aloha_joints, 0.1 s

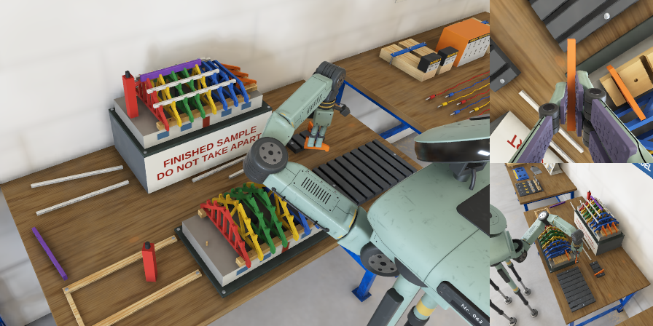R joints -34 109 75 103 68 99 52, 659 -168 164, 0 0 -100, -82 58 0, 7. Torso joints 616. Base. Camera -60 701 1062, 57 -46 -68, -58 -81 7
[-0.595, 1.896, 1.313, 1.801, 1.194, 1.731, 0.908, 0.06, 0.616, 0.000, 0.000, 0.000]

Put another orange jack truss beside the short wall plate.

[-0.672, 1.926, 1.279, 1.879, 1.142, 1.724, 0.733, 0.00, 0.616, 0.000, 0.000, 0.000]
